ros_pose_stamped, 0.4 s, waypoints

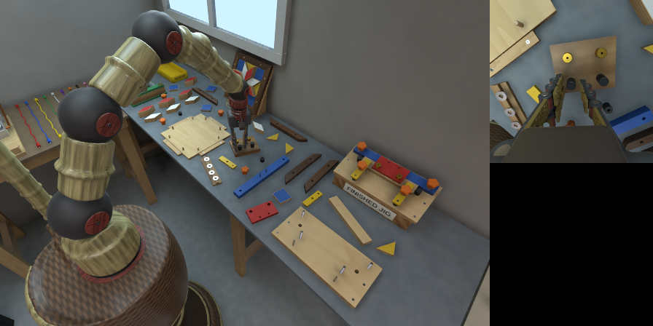R 668 106 50, 1 0 -100, 82 -57 0, 28. Base. Camera 43 -505 820, 51 48 -71, 67 -74 -1
pose: {position: {x: 0.6679, y: 0.1061, z: 0.0496}, orientation: {x: -0.887, y: -0.462, z: -0.003, w: 0.001}}
gripper: {position: 0.0285}
base: {forward: 0.0000, left: 0.0000, turn_left: 0.000}

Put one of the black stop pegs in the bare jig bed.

pose: {position: {x: 0.6677, y: 0.1064, z: 0.0497}, orientation: {x: -0.887, y: -0.462, z: -0.004, w: -0.001}}
gripper: {position: 0.0095}
